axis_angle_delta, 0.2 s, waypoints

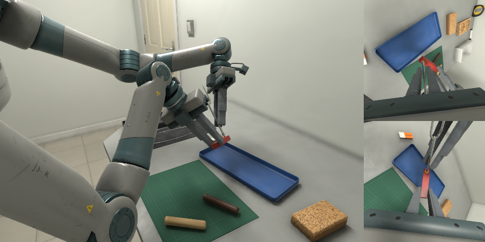R 599 32 130, 60 -10 -79, 63 -55 55, 21. L 652 103 151, -30 -55 -78, 1 -82 57, 16. Camera 320 -512 476, 29 86 -41, 94 -34 -6

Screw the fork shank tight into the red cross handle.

right position: 0.0 0.0 0.0; rotation: 0.52 -0.85 -0.13 0.1; gripper: 0.0
left position: -0.2 0.4 -0.2; rotation: -0.22 0.55 0.80 36.1
